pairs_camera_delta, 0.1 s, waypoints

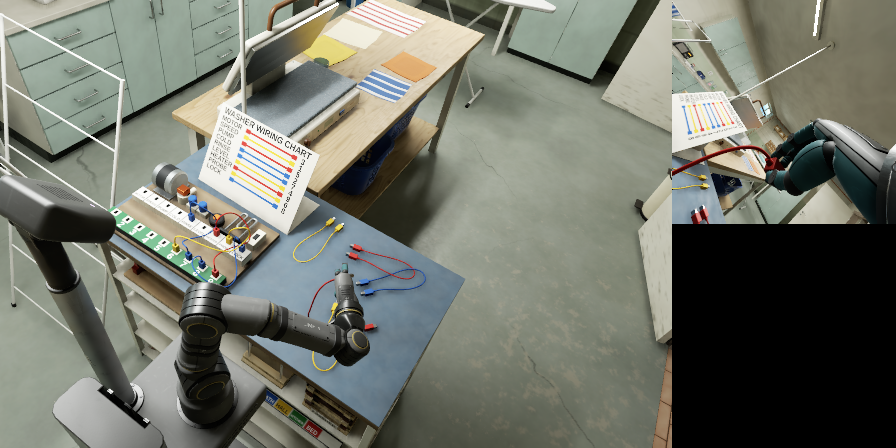R 15 132 1186, 1 -13 99, -5 -99 -13, 12, tips 13 24 104, 20 47 106, 4 50 105. Base. Camera 2156, 12 -67 -73

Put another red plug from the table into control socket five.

position x=-1 y=-55 z=-68 rotation rx=+24.5 ry=+6.4 rz=+7.0 grip=-12 thumb thumb_x=+3 thumb_y=+19 thumb_z=-6 index index_x=-3 index_y=-13 index_z=-5 middle middle_x=-1 middle_y=-4 middle_z=-2 | base forward=+0 left=+0 turn_left=+0.0
